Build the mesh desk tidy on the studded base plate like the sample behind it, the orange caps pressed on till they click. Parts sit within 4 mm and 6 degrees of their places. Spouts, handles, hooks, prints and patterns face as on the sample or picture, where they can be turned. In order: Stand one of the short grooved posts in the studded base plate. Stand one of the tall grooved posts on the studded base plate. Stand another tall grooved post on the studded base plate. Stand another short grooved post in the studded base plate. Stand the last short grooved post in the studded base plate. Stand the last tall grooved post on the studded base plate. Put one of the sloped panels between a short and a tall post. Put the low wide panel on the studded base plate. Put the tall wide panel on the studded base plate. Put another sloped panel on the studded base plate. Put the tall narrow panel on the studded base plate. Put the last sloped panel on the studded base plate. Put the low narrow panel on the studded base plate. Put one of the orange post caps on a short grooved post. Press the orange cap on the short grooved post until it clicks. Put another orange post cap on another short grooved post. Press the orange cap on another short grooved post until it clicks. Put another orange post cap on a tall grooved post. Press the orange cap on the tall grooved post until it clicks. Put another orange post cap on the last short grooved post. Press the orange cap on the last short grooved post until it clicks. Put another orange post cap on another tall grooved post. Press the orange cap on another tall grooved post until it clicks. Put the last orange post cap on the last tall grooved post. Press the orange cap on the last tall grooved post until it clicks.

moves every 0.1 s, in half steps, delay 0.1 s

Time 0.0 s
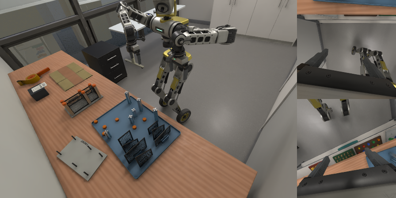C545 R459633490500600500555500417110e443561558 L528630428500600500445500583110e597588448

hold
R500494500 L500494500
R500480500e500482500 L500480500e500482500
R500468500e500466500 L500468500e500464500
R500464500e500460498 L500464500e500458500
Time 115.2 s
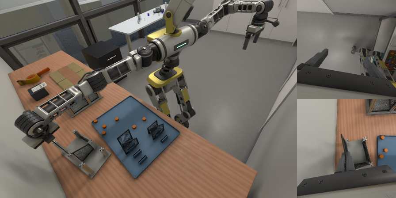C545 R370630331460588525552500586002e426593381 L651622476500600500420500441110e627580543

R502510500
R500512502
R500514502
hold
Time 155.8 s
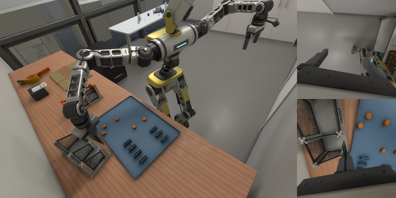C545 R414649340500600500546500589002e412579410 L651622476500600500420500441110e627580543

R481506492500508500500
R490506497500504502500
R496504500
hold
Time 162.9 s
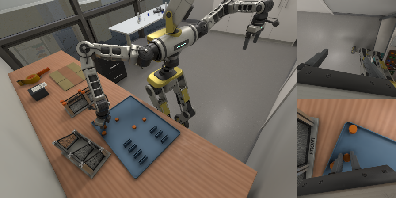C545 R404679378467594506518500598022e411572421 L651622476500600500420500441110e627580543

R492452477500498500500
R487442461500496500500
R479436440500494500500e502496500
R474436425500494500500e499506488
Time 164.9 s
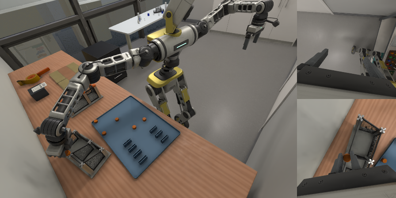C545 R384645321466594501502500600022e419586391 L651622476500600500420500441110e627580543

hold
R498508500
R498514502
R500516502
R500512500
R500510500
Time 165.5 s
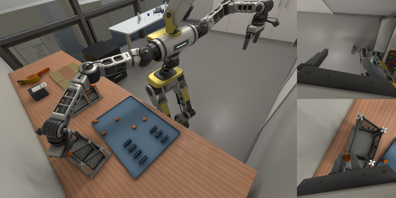C545 R384647322466594501502500600022e419586391 L651622476500600500420500441110e627580543

R500510500
R500510500
R500508500
R500508500
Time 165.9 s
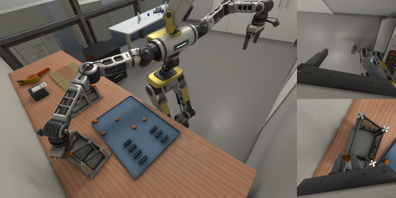C545 R384649322466594500502500600022e419586391 L651622476500600500420500441110e627580543

hold
hold
R500486500
R502470502
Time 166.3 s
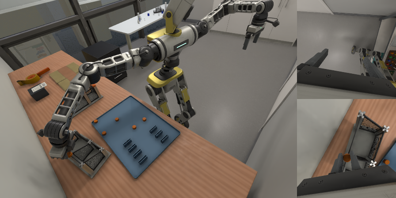C545 R384650322466594500502500600022e419586391 L651622476500600500420500441110e627580543

R511470517500494500500
R523486538500486500500e477466552
R535506557500480500500e474458570
R542520568500476498500e477456574
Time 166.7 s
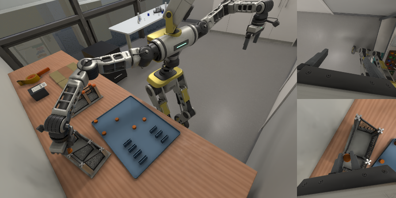C545 R386645326465594499497500600022e417582397 L651622476500600500420500441110e627580543

R542530568500478498500e484464567
R539534560500480498500e489476553
R530534543502484498500
R519528530502490498500
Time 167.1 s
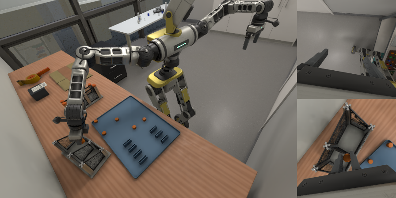C545 R395651339466594493481501598022e413574411 L651622476500600500420500441110e627580543

R509522515
R503512506500498500500
R502506500
hold
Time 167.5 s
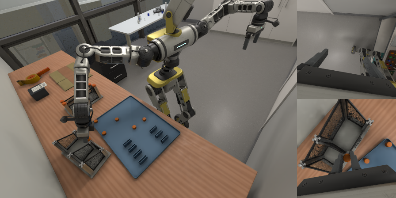C545 R398655343467594492476500597022e413573413 L651622476500600500420500441110e627580543

hold
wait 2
R498508500
R498514500
R498516500
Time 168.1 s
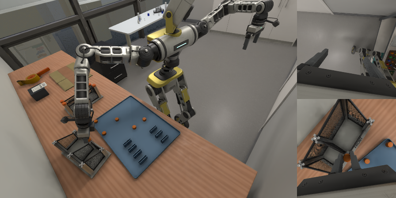C545 R398657343467594492476500597022e413573413 L651622476500600500420500441110e627580543

R500512500
R500510500
R500510500
R500510500
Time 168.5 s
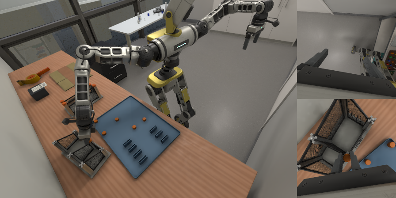C545 R397659343467594492476500597022e413574412 L651622476500600500420500441110e627580543

R500508500
hold
hold
R498508500
R498510500
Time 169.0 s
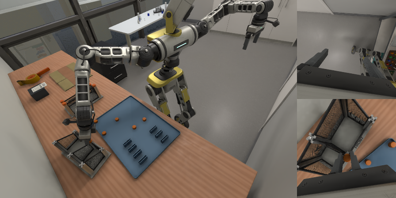C545 R398660343467594492476500597022e413574411 L651622476500600500420500441110e627580543

R498512500
R498514500
hold
R498512500
R498508500
R500506500
R500504500
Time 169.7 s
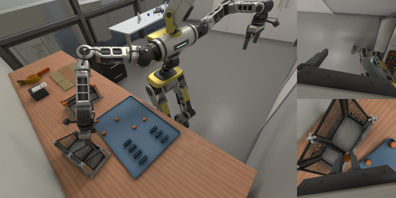C545 R397660343467594491476500597022e413574411 L651622476500600500420500441110e627580543

hold
hold
R500502500
R500500500500500500516
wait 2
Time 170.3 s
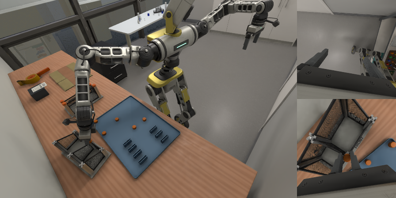C545 R398660343467594492476500597030e413574411 L651622476500600500420500441110e627580543

hold
R500496500
R500486500
R500478500
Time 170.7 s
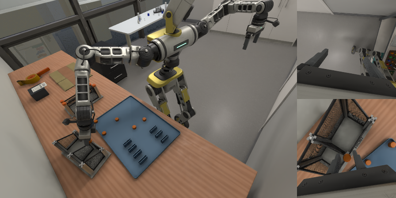C545 R398660343467594492476500597038e413574411 L651622476500600500420500441110e627580543

R502478500
R502486500
hold
hold
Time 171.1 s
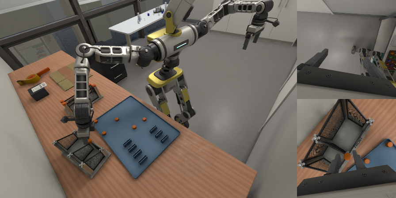C545 R398656343467594492476500597038e413573413 L651622476500600500420500441110e627580543

R500500500500500500462
hold
hold
hold
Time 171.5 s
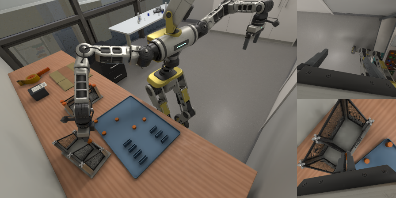C545 R398656343467594492476500597000e413573413 L651622476500600500420500441110e627580543

R500502500
R500506500
R500510500
R500512500
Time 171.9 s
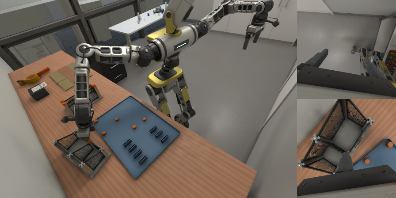C545 R398656343467594492476500597000e413573413 L651622476500600500420500441110e627580543

R500510500
R500506500
hold
hold
R498516500
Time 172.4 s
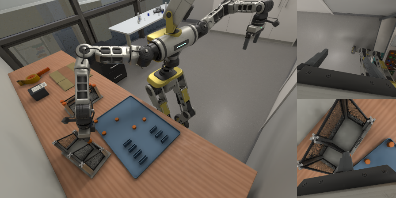C545 R398658343467594491476501597000e413573412 L651622476500600500420500441110e627580543

R496528500
R496532500502500500500
R494534499
hold
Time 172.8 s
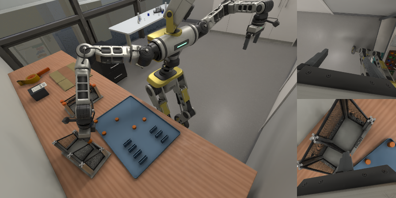C545 R398658343466594491476501597000e413573411 L651623477500600500420499441110e627580543

R496532500
R498518500e498508500
R500506500e498506504
R500502500
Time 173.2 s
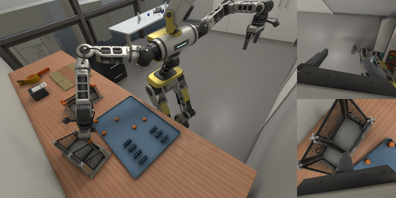C545 R398658343467594491476500597000e413574412 L651623476500600500420500441110e627580543

hold
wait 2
R500498500
R500490500500500500540
R500480500500500500540
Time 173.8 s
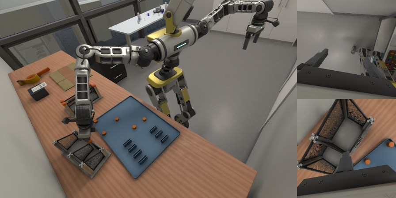C545 R398658343467594492476500597000e413574412 L651622476500600500420500441110e627580543

R500472502500498500536
R505478510500492500500
R508488521500484500500
R511502529500474500500
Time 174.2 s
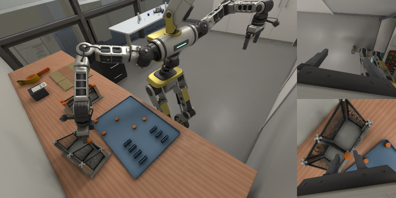C545 R398653344467594491474500597042e413572415 L651622476500600500420500441110e627580543

R515512535500468500500
R517522540500466500500
R518526542500466500500
R520532544500464500500e498496540
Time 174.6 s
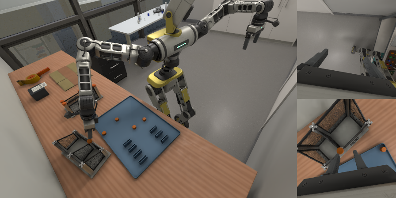C545 R401655351469594484454500589042e412569423 L651622476500600500420500441110e627580543

R518536542500464500500e499498536
R517540538500468500500e500500524
R515542533500474500500e498506518
R512542525500480500500
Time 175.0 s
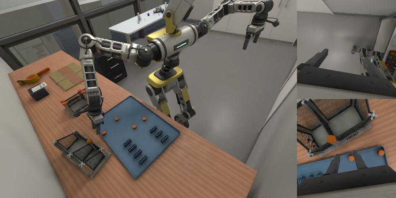C545 R405663360474594477433500574042e412568430 L651622476500600500420500441110e627580543

R507538517500486500500
R503528508
R502516502
R500506500
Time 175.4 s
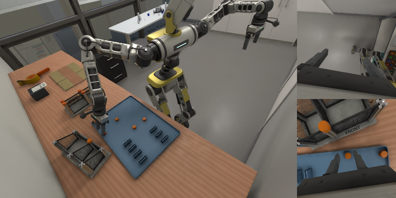C545 R407670364477594474425500566042e412570431 L651622476500600500420500441110e627580543

hold
hold
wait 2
R500510500
R498522502502502498500
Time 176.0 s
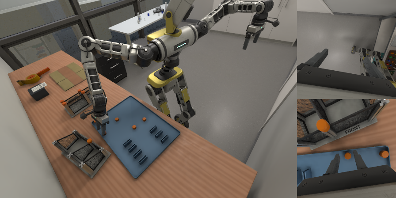C545 R407671364477594474425500566042e411570431 L651622476500600500420500441110e627580543

R498528502
R498530500
R500524500
R500516500
